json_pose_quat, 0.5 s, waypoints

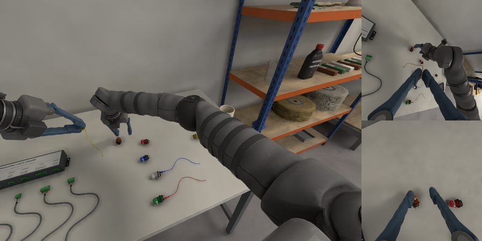R 749 -62 53, 34 -12 -93, -32 -95 0, 44. L 582 65 266, 45 -54 -71, 4 -78 62, 3. Camera 96 -40 589, 70 -36 -62, -46 -89 0
{"right": {"position": [0.749, -0.062, 0.053], "rotation": [0.032, 0.969, -0.160, 0.183], "gripper": 0.044}, "left": {"position": [0.582, 0.065, 0.266], "rotation": [0.317, 0.919, 0.096, 0.212], "gripper": 0.003}}

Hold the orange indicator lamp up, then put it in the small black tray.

{"right": {"position": [0.747, -0.030, 0.051], "rotation": [0.014, 0.979, -0.076, 0.190]}, "left": {"position": [0.582, 0.073, 0.265], "rotation": [0.343, 0.909, 0.090, 0.216], "gripper": 0.000}}
